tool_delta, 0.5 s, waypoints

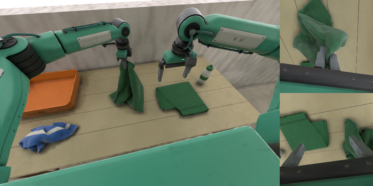R 147 334 352, 0 100 0, -98 0 -21, 110. L -88 412 528, 0 100 0, 14 0 99, 8. Base. Head -12 52. Camera 657, 0 79 61, 100 0 0

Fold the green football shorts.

R501500500500500500500 L517466402501500489501 B500500500 E497498
